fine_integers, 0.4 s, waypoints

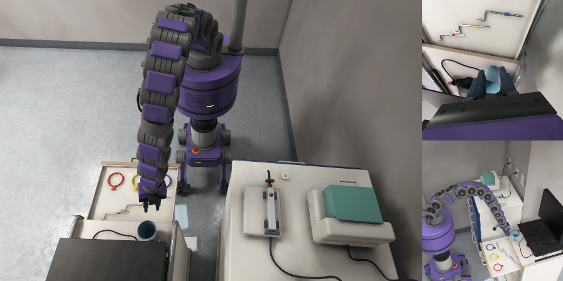R 615 -182 870, 29 -16 -94, -24 94 -23, 32. Base. Camera 909 28 1813, -53 1 -85, -1 100 2
61532,-18181,87026,-3991,28309,-2869,3199,0,0,0

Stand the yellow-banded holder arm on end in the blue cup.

59536,-18493,85976,-10305,29081,-4100,3199,3,3,-1
